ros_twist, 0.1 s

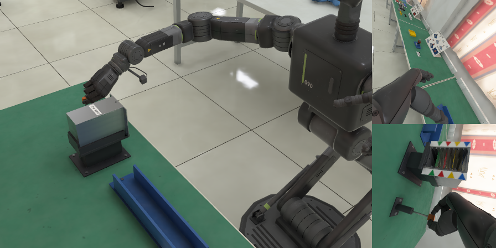R 692 -461 128, 68 -44 -59, 54 84 0, 4, tips 15 33 124, 16 60 125, 6 44 64, -10 41 57, -22 41 52. L 354 326 413, 87 -31 -39, -21 -94 28, 96, tips 15 12 123, 21 -106 124, 4 -106 125, -13 -107 122, -28 -104 102. Base. Camera 1014 759 963, -40 -68 -61, -86 51 0

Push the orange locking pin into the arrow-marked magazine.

right_twist: {linear: {x: 0.000, y: -0.001, z: 0.060}, angular: {x: 0.00, y: 0.00, z: 0.00}}
right_gripper: {position: 0.000}
right_thumb: {thumb_x: 0.000, thumb_y: 0.000, thumb_z: 0.000}
right_index: {index_x: 0.000, index_y: 0.000, index_z: 0.000}
right_middle: {middle_x: 0.000, middle_y: 0.000, middle_z: 0.000}
right_ring: {ring_x: 0.000, ring_y: 0.000, ring_z: 0.000}
right_little: {little_x: 0.000, little_y: 0.000, little_z: 0.000}
left_twist: {linear: {x: 0.000, y: 0.000, z: 0.000}, angular: {x: 0.00, y: 0.00, z: 0.00}}
left_gripper: {position: 0.096}
left_thumb: {thumb_x: 0.000, thumb_y: 0.000, thumb_z: 0.000}
left_index: {index_x: 0.000, index_y: 0.000, index_z: 0.000}
left_middle: {middle_x: 0.000, middle_y: 0.000, middle_z: 0.000}
left_ring: {ring_x: 0.000, ring_y: 0.000, ring_z: 0.000}
left_little: {little_x: 0.000, little_y: 0.000, little_z: 0.000}
cmd_vel: {linear: {x: 0.000, y: 0.000}, angular: {z: 0.00}}
